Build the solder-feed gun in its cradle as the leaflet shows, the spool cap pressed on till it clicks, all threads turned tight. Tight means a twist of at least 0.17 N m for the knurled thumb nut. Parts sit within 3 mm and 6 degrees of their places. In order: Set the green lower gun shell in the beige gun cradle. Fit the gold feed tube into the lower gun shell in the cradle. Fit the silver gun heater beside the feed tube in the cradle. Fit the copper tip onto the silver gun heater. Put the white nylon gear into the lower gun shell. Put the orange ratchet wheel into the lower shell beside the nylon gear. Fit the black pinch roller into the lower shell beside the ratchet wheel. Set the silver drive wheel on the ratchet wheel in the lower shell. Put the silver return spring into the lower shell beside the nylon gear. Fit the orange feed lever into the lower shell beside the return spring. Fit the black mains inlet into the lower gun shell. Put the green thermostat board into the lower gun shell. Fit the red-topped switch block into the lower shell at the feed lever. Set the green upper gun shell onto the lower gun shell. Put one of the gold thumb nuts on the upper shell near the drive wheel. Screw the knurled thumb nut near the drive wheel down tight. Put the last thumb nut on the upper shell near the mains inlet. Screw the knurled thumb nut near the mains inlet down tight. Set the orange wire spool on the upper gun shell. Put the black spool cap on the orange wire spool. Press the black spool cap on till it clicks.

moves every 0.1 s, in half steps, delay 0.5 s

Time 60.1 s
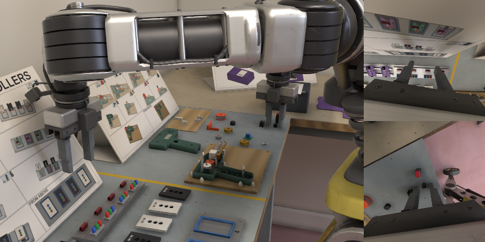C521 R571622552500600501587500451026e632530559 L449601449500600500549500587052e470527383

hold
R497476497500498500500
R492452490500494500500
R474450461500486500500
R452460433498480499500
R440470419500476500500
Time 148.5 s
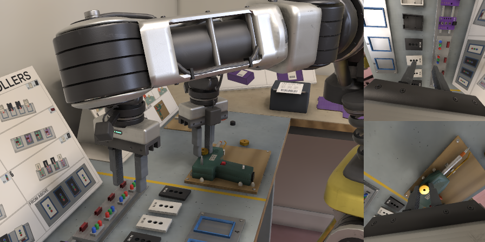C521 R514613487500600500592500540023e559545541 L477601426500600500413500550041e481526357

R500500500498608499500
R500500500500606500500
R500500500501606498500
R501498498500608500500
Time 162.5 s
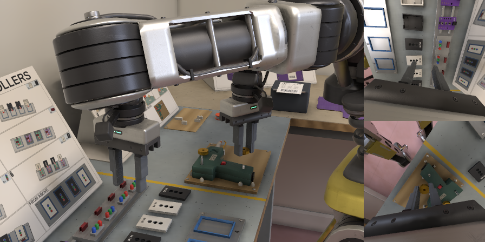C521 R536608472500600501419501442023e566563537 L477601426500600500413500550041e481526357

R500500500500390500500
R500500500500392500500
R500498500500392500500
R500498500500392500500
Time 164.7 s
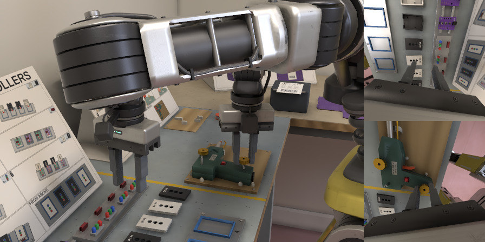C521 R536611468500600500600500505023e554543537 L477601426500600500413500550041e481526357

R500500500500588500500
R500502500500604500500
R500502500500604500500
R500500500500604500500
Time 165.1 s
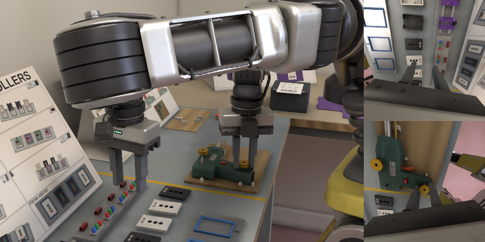C521 R536612468500600500600500505023e554544537 L477601426500600500413500550041e481526357

R500502500500604500500
R500502500500604500500
R500500500500604500500e511528494
R500500500500604500500
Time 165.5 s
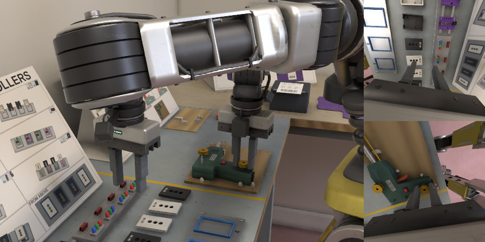C521 R536612468500600500578500438023e557550537 L477601426500600500413500550041e481526357

R500502500500604500500
R500502500500606500500
R498502499500606500500
R498502499500604500500
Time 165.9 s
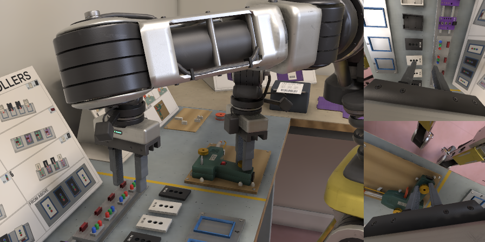C521 R536612468500600500511500401023e560557536 L477601426500600500413500550041e481526357

R500502500500604500500e510516493
R500502500500604500500
R500502500500596500500e511522490
R500502500500560500500
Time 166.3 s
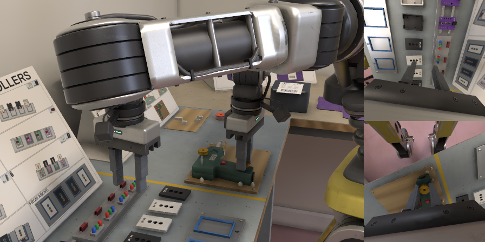C521 R536613468500600500436500423023e564565534 L477601426500600500413500550041e481526357

R500502500500522500500
hold
hold
R500502500500498500510
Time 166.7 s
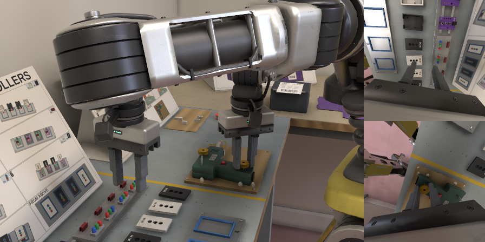C521 R536613468500600500401500489023e567570532 L477601426500600500413500550041e481526357

R500502500500498500507
hold
hold
R500498500500492500500
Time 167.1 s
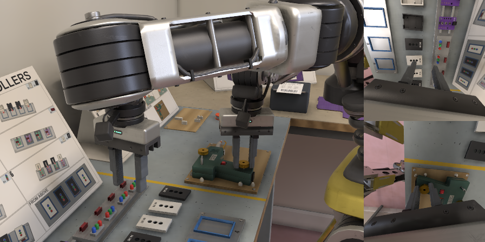C521 R536613468500600500400500500023e567571532 L477601426500600500413500550041e481526357

R500498500500454500500
R500500500500412500500
R500500500500394500500
R500500500500392500500
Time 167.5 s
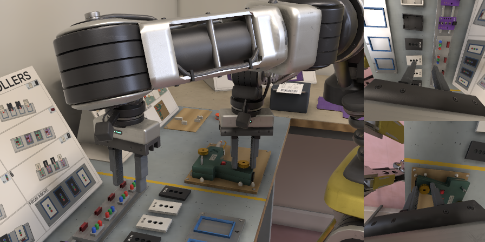C521 R536613468500600500400500499030e567571532 L477601426500600500413500550041e481526357

R500500500500390500500
R498500499500390500500
R500500500501392498500
R500500500501392498500
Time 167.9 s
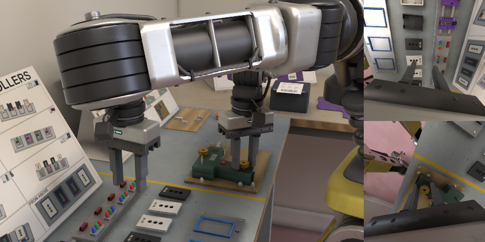C521 R536613468500600500415500447030e564565534 L477601426500600500413500550041e481526357

R500500500498390499500
R500500500498390499500
R500500500500392500500
R500500500500392500500
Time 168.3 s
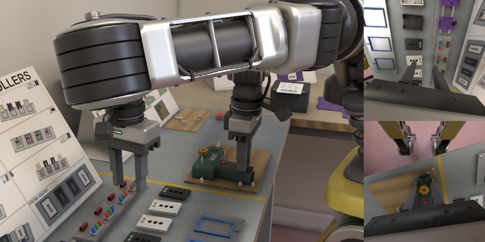C521 R536613468500600501483501402030e560557536 L477601426500600500413500550041e481526357

R500498500500390500500e483460499
R500498500500390500500
R500500500500390500500
R500500500498390499500
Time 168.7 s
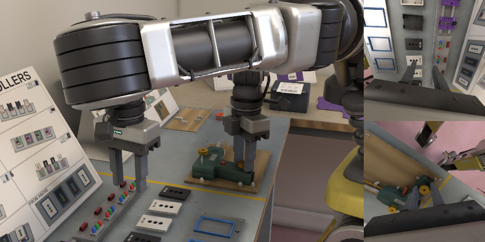C521 R536613468500600500561500421030e556549537 L477601426500600500413500550041e481526357

R500500500500392500500
R500500500500392500500
R500500500501390498500
R500500500501390498500
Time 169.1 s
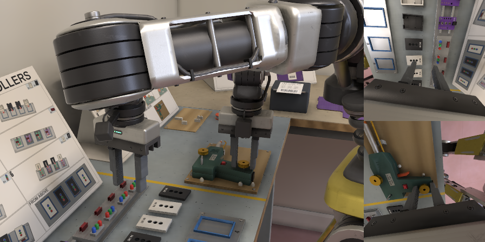C521 R536613468500600500600500492030e553541536 L477601426500600500413500550041e481526357

R500500500500392500500
R500500500500392500500
R500500500500390500500
R500500500500390500500
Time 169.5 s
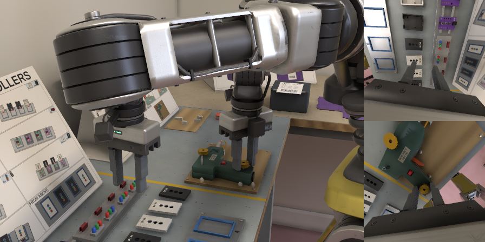C521 R536613468500600500573500569030e550535535 L477601426500600500413500550041e481526357

R500500500500390500500
R500500500501390498500
R500500500501392498500
R500500500500400500500
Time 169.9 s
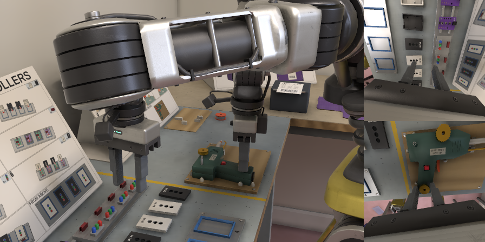C521 R536613468500600500498500600030e548529533 L477601426500600500413500550041e481526357

R500500500500436500500
hold
hold
hold
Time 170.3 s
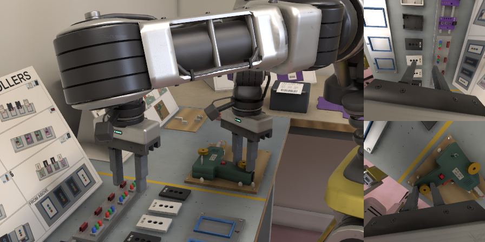C521 R536613468500600501425500566030e547524531 L477601426500600500413500550041e481526357

R500500500500500500483
hold
hold
hold
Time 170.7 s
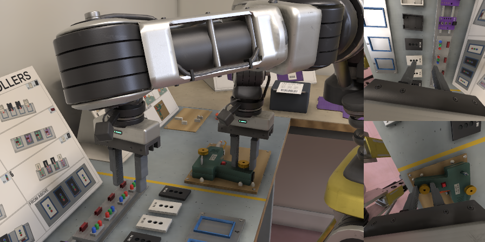C521 R536613468500600501409500542030e546523530 L477601426500600500413500550041e481526357

R500500500500526500500e500500500
R500500500500570500500
R500500500500598500500
R500500500500608500500
R500500500499610502500
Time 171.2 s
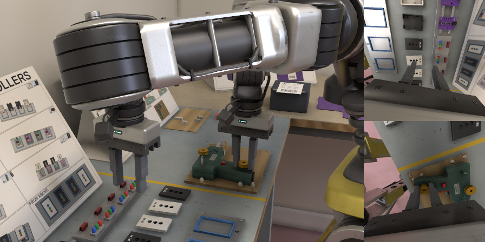C521 R536613468500600501409500542023e546523530 L477601426500600500413500550041e481526357

R500500500499610502500
R500500500500608500500
R500500500500608500500
R500500500500610500500
